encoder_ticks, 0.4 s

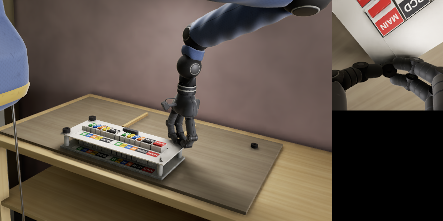R joints 88 65 -114 116 -67 -12 93, 587 -427 71, 0 0 -100, 69 72 0, 12, tips 0 -19 158, 15 17 159, -15 15 159. Torso joints 872. Base. Camera -533 -772 598, 89 32 -33, 37 -93 8
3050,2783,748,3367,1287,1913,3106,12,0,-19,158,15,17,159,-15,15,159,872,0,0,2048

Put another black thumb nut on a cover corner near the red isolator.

3051,2781,749,3368,1285,1913,3107,20,0,-23,158,15,21,159,-15,19,159,872,0,0,2048
